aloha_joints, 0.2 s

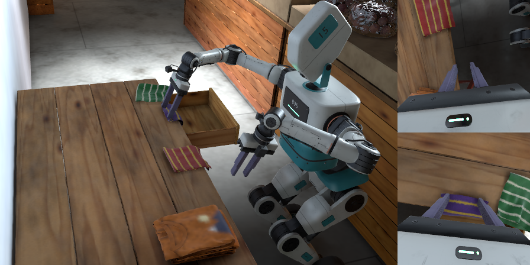R joints 101 54 -89 87 -96 81 -148, 600 -334 819, 38 1 -92, 2 -100 0, 88. L joints 126 60 -106 105 -71 81 -47, 485 258 881, 27 -20 -94, -96 -1 -28, 40. Torso joints 141. Base. Camera 1077 1447 1864, -29 -80 -53, -95 30 6
[2.207, 1.051, -1.857, 1.829, -1.248, 1.410, -0.821, 0.31, 1.762, 0.947, -1.556, 1.515, -1.670, 1.410, -2.590, 0.69, 0.141, 0.000, 0.000, 0.000]

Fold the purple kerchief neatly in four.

[2.207, 1.050, -1.857, 1.829, -1.248, 1.411, -0.821, 0.31, 1.762, 0.973, -1.554, 1.558, -1.666, 1.420, -2.573, 0.69, 0.141, 0.000, 0.000, 0.000]
